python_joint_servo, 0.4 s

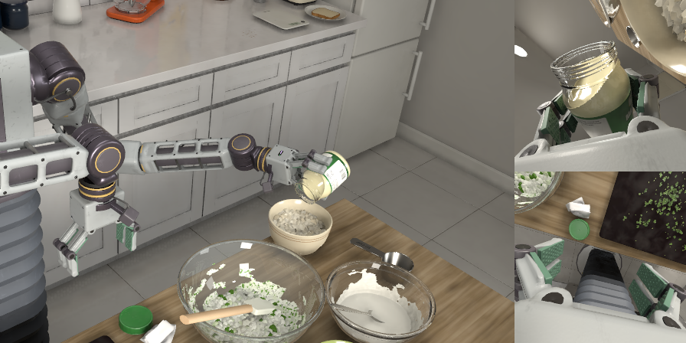R joints 103 10 -96 98 -78 84 -93, 438 117 209, -1 0 -100, 0 -100 0, 112. L joints -20 21 50 104 100 -25 5, 471 734 175, 96 26 7, -2 34 -94, 80. Torso joints 435. Camera 1308 -429 1050, -57 63 -53, 69 72 11
right.servo_j([1.800, 0.167, -1.674, 1.713, -1.354, 1.474, -1.618])
right.gripper.move(0.112)
left.servo_j([-0.351, 0.373, 0.879, 1.807, 1.739, -0.444, 0.084])
left.gripper.move(0.080)
torso.move(0.435)

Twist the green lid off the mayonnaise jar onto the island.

right.servo_j([1.800, 0.169, -1.674, 1.714, -1.354, 1.474, -1.618])
left.servo_j([-0.335, 0.361, 0.883, 1.807, 1.749, -0.454, 0.036])
left.gripper.move(0.072)
